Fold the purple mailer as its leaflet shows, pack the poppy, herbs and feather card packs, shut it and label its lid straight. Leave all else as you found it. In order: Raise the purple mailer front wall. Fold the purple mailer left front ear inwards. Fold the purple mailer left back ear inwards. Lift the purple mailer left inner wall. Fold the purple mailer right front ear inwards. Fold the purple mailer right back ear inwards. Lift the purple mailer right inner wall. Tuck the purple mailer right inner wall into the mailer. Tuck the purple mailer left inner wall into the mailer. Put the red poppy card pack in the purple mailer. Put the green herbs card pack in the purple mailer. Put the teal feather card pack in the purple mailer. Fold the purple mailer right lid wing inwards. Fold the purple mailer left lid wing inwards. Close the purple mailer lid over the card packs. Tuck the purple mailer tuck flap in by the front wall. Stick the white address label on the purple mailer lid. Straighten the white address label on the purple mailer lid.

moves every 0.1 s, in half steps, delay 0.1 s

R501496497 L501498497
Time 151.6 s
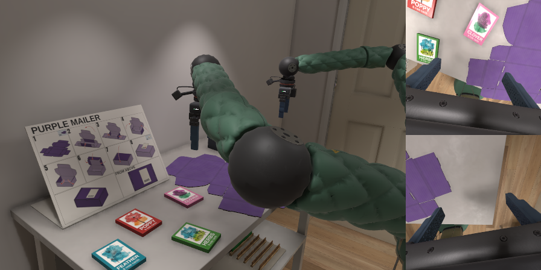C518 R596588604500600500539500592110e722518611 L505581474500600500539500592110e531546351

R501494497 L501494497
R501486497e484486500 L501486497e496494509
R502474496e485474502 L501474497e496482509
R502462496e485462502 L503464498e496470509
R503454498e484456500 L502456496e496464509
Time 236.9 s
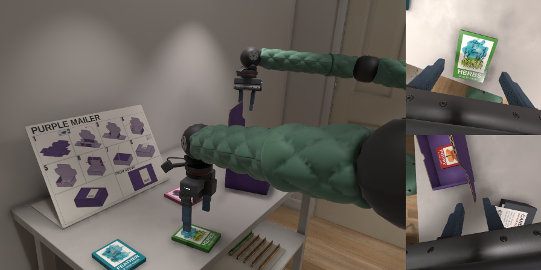C518 R547577571494596474405503532034e679530589 L503619428500600501543499590098e563532320

L504494502
hold
hold
hold
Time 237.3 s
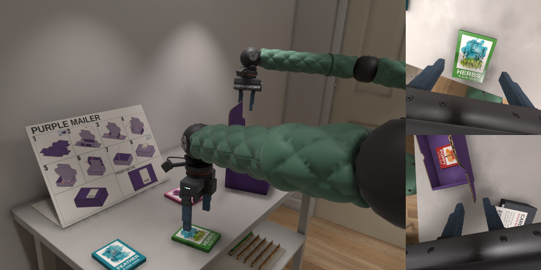C518 R547577571494596474405503532034e679530589 L503619429500600500543499590098e563532320

L504528499
L503560497498502501500
L503566497
L503552500
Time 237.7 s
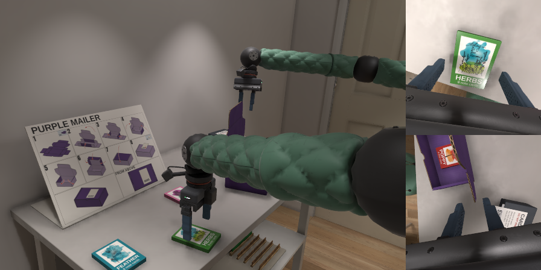C518 R547577571494596474405503532034e679530589 L503629428500600500544500590098e562536322

L504528499
L504504499
hold
L503496500500500500477
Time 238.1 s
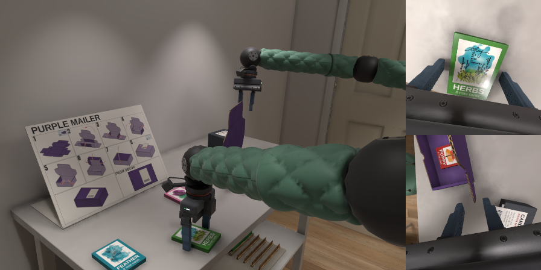C518 R548577571494596474405503532034e679530589 L503633428500600500544500590098e562537322

L503496500
hold
hold
hold
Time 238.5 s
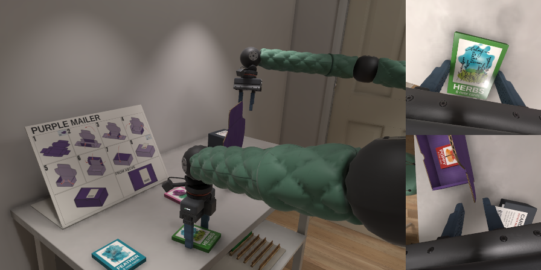C518 R547577571494596474405503532034e679530589 L503633428500600500544500590077e562537322

L503496500
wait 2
L503460500e496486514
L503422500
L504392505
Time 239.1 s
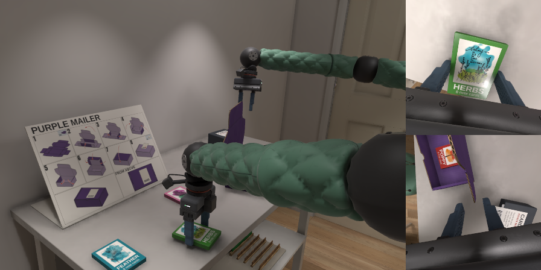C518 R547577571494596474405503532034e679530589 L503626428500600500544500590077e563534321

L510388512
L526408538500498500500e488470533
L543444565
L559470594500498500500
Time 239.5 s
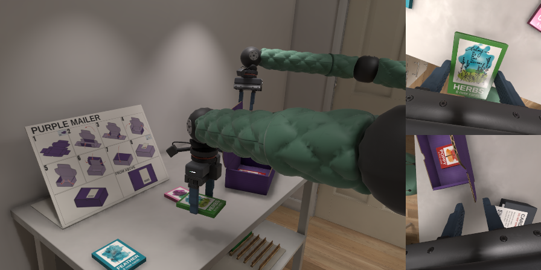C518 R548576571494596474405503532034e679530589 L509607438500600500543500590077e562527323

L569488609500498500500
L574494615500496500500e471494597
L575494614500496500500e471494607
L574494610e475498606
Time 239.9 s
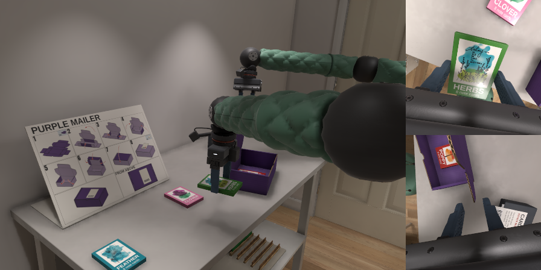C518 R547577571494596474405503532034e678530589 L522606460500600500541500591077e557525340

L572494609500498500500e479500607
L571496612500496500500e482506613
L564496613500496500500e486506615
L559500620502496499500e489512625
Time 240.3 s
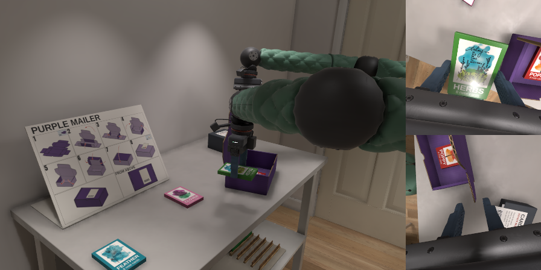C518 R547576571494596474405503532034e678530589 L537606484500600499539501592077e554523361

L551502622500496500500e496512630
L545504624501496502500e501518636
L543504625501496502500e508520639
L540506625500494500500e515522638
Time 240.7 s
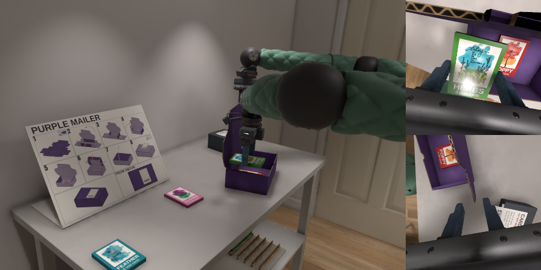C518 R547577571494596474405503532034e679530589 L546607510500600499536501593077e554524386

L540506618e520524628
L524500571503498500500e514520584
L510498525
hold
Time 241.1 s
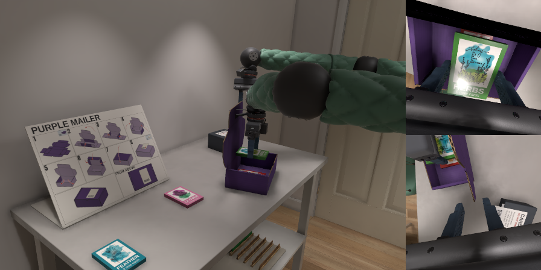C518 R548577571494596474405503532034e679530589 L552609527500600500534500594077e556526402

hold
hold
hold
L500498497
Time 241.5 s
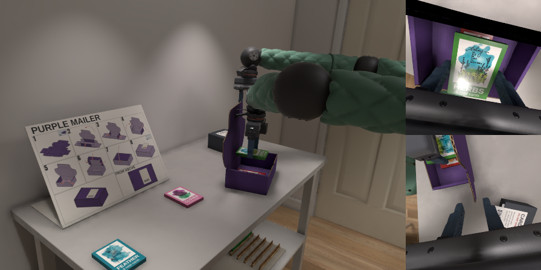C518 R548577571494596474405503532034e679530589 L552609527500600500534500594077e556526402

L498498494
hold
hold
hold
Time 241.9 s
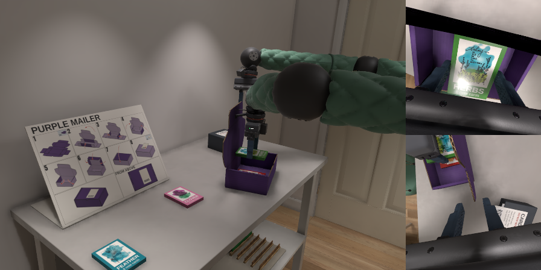C518 R548577571494596474405503532034e679530589 L551609526500600500534500594077e556526402

hold
L502528499
L503560497500498500500
L502574496
